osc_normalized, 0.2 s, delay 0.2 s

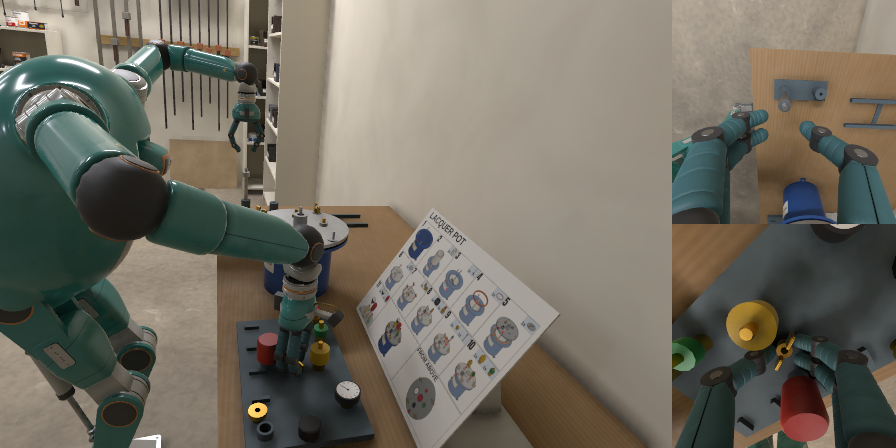R 436 -400 30, 1 -1 -100, -57 -82 0, 19, tips 0 -18 146, 12 18 147, -12 18 147. L 395 423 249, 1 0 -100, 100 -1 1, 34, tips 0 26 145, 12 -25 147, -12 -25 146. Base. Camera 296 -1024 561, 27 89 -37, 96 -26 9

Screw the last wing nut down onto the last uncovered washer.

[0.000, 0.000, 0.000, 0.000, 0.000, 0.000, 0.94, 0.000, 0.047, -0.019, 0.000, -0.034, -0.013, 0.000, -0.035, -0.013, 0.000, 0.000, 0.000, 0.000, 0.000, 0.000, 0.46, 0.000, 0.000, 0.000, 0.000, 0.000, 0.000, 0.000, 0.000, 0.000, 0.000, 0.000, 0.000]
